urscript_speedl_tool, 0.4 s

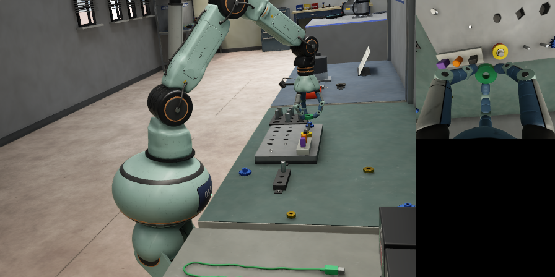R 321 454 1681, -1 100 -1, 82 1 57, 37, tips 0 -25 146, 23 13 146, -24 14 146. Base. Camera 572, -3 29 96, 99 11 0

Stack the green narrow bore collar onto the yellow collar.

speedl(in_tool([0.076, 0.056, 0.070, 0.00, 0.00, 0.00]), a=5)
rq_move(216)
set_thumb([0.000, 0.000, 0.000])
set_index([0.000, 0.000, 0.000])
set_middle([0.000, 0.000, 0.000])
set_base([0.000, 0.000, 0.000])
